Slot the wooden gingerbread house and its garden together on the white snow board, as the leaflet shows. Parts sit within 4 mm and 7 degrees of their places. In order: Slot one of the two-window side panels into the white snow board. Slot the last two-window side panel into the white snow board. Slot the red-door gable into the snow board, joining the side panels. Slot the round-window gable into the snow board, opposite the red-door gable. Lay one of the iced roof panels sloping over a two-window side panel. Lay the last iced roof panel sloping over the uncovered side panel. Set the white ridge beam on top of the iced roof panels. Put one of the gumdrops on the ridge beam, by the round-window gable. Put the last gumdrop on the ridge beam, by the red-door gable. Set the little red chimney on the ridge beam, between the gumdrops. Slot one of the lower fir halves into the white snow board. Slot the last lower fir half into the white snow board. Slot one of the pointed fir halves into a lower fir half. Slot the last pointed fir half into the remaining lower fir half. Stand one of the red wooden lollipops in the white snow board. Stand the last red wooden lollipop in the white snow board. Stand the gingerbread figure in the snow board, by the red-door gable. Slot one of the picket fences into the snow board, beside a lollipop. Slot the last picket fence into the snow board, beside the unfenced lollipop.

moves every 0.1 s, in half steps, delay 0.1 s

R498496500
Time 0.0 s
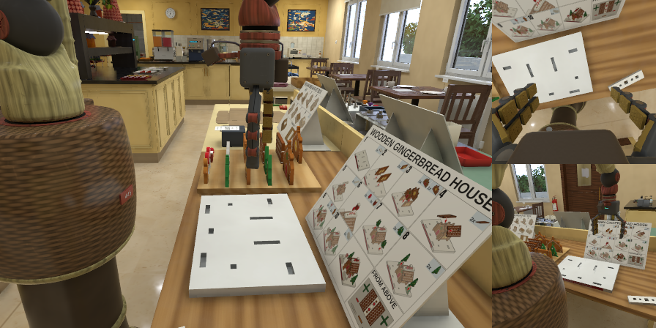C520 R505545385501600500488500401132e437399410

R498496500 B499504500
B496515500
B492527500
B490534500
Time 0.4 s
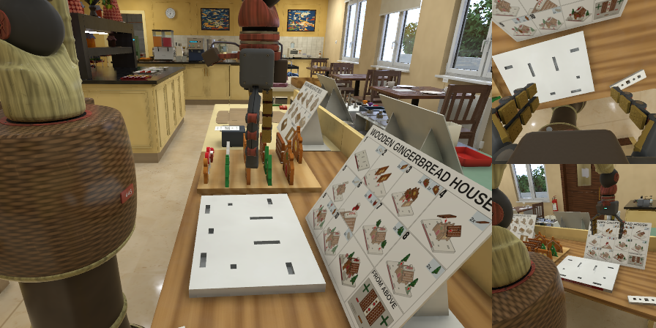C520 R505545390500600500488500401132e435399416

B490534500
B492527500
B496515500
hold
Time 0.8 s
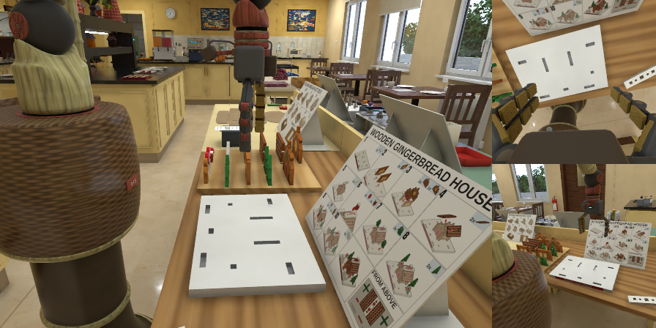C520 R502544404501600499488499401132e434399427

hold
hold
hold
hold
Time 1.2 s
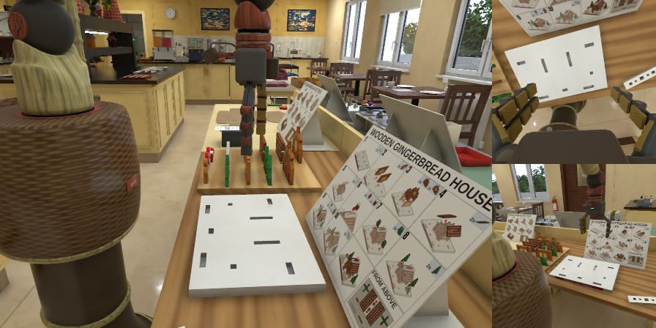C520 R503545402500600500488500401132e434399428

hold
hold
hold
hold
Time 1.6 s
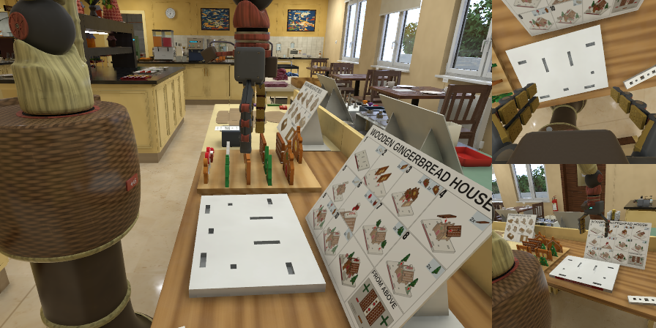C520 R503545403501600500488500401132e434399428

R497500525500510500460
R496504554500522500460
R497508577500530500460
R497512585500532500500
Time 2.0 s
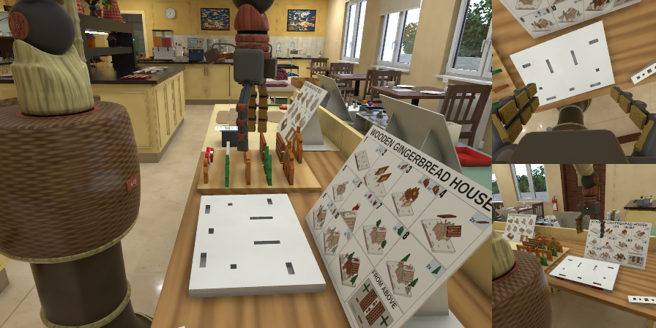C520 R503546412500600499473499404129e434399432

R496512589500532500460
R497510587502534500460
R497510585502534498460
R497510585502534500460
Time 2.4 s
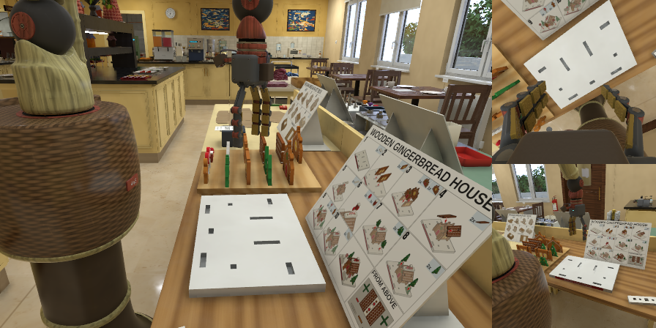C520 R502549432501600499449499414096e435399440

R497510585502534500460
R499512584502534500460
R497512585502534500460
R497510585502536500460
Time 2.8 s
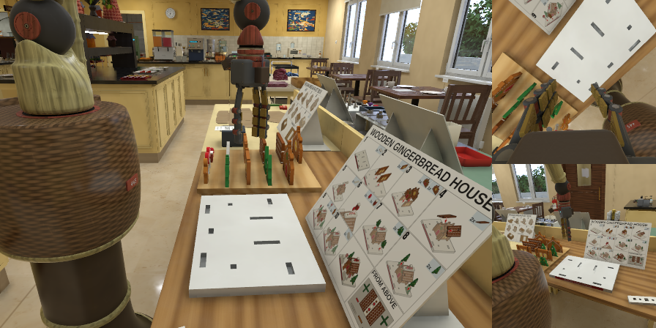C520 R502552451500600498429499430059e437401449

R497510585502536500468
R497510585502534500500
R497510585502534500500
R499510584503534497500
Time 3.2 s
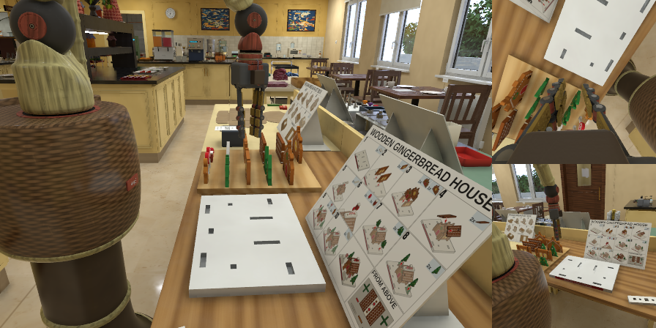C520 R502555471500600498413499451027e439403458

R499510584503536497500
R497512585502536500500
R499514584502534500500
R500518582502534500500
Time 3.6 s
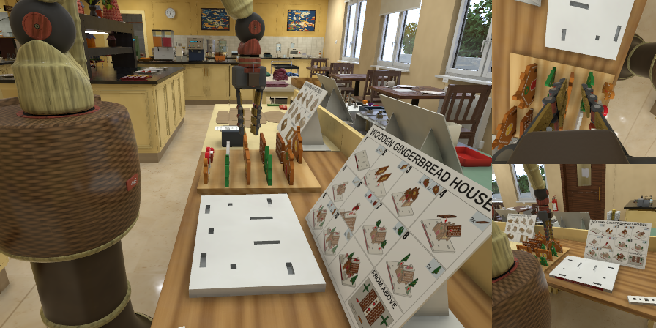C520 R502559490501600498403500476027e441406468

R498536572502530500500
R497556558502524500500
R498566535504516499500
R499562513
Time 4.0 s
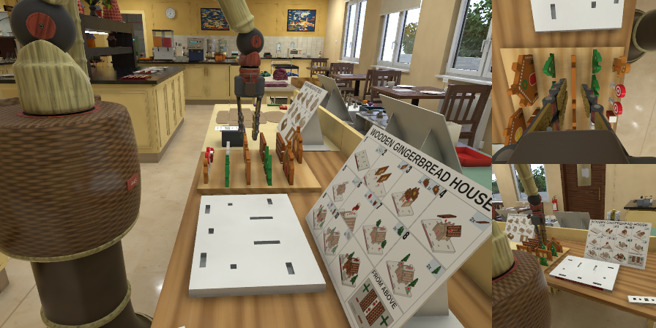C520 R502570503500600499400500495027e447415478

R498536500
R497508497
hold
hold
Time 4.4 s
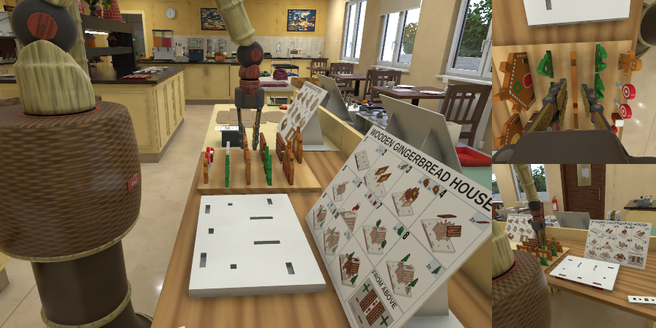C520 R502575504500600500400500495027e450418479

hold
hold
hold
R497496497
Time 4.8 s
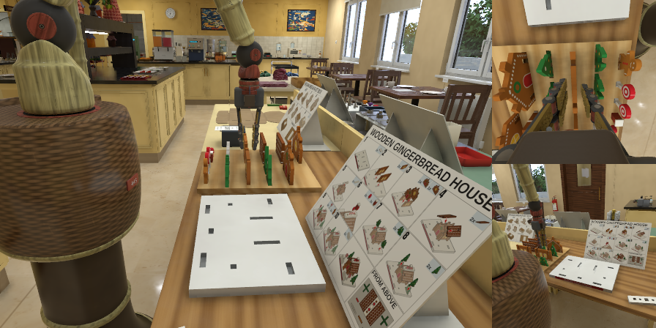C520 R502575504500600500400500495027e450418479

R497494497
hold
R498496498
hold
R498506500
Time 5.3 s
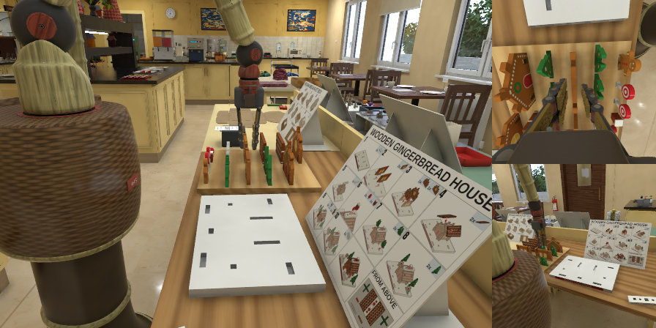C520 R502575503500600500400500495027e450417479

R497522505
R497536505500502500500
R498544502
R498544498
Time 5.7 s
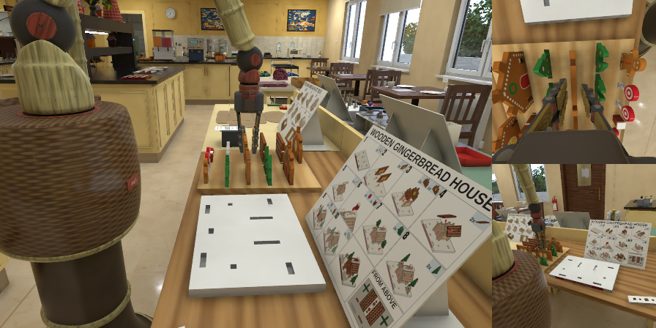C520 R502581504500600500400500496027e453423481

R497542497
R498530498
R498512498
hold
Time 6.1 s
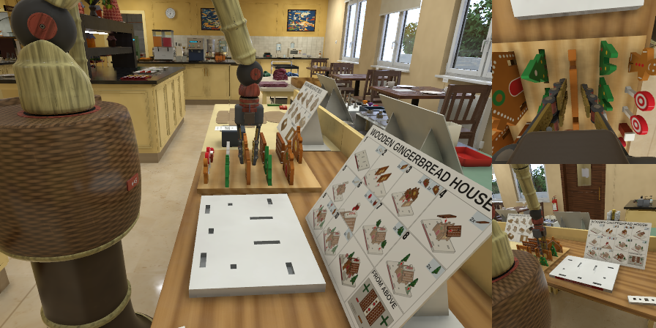C520 R502590505500600500400500496027e457428483

hold
R497496497500500498473
hold
hold
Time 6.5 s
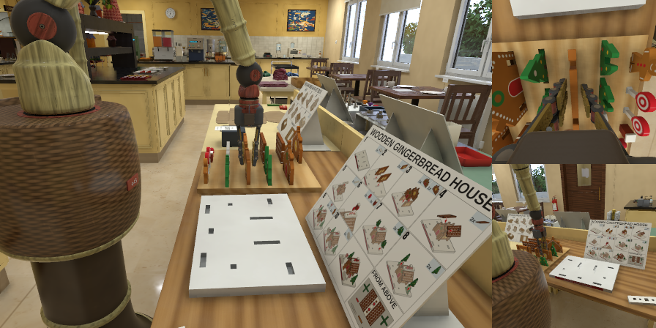C520 R502590504501600500400501496027e456428483

hold
hold
hold
hold
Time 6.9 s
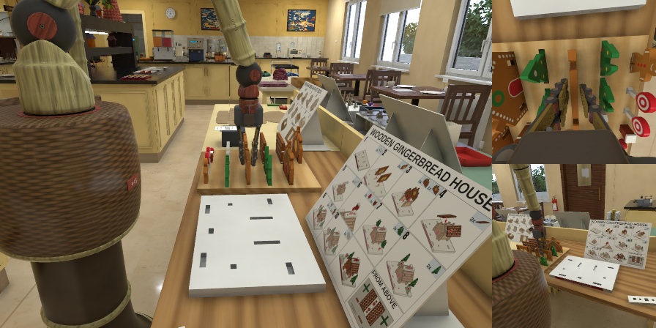C520 R502590504501600500400501496015e456428483

hold
hold
hold
hold
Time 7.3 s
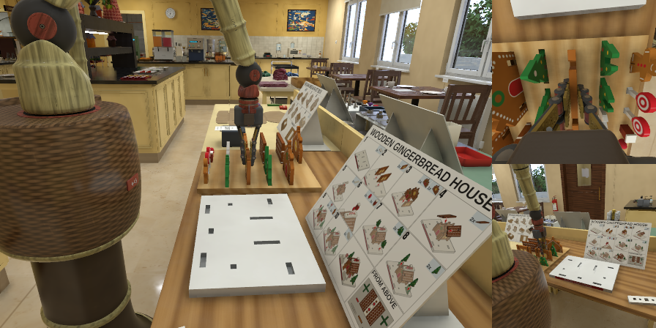C520 R502590504501600500400501496011e456428483

hold
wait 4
R496496499
hold
hold
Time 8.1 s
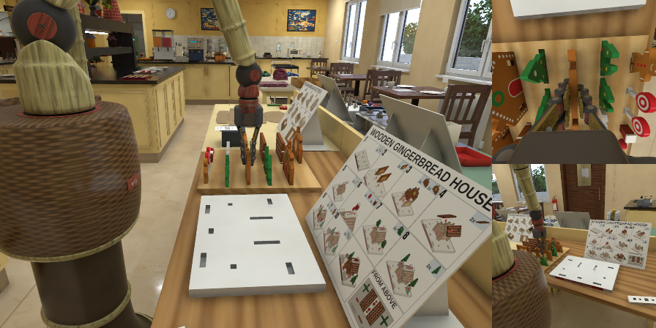C520 R502590504501600500400501496011e456428483

R498462498
R499426494500496502500
R500404480500488502500
R502406463500478502500
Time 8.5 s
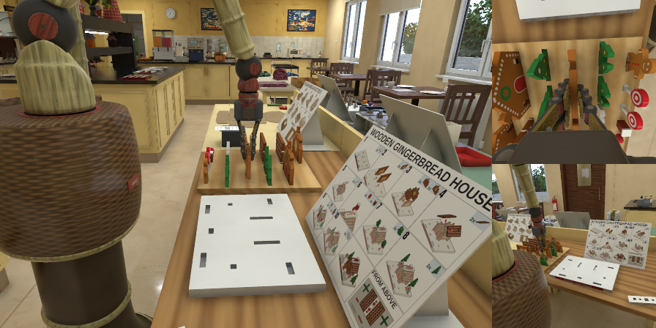C520 R502580504501600500400501493011e450419479

R505426452500470500500
R506452443498466500500
R507474441498464500500
R508482443498462500500
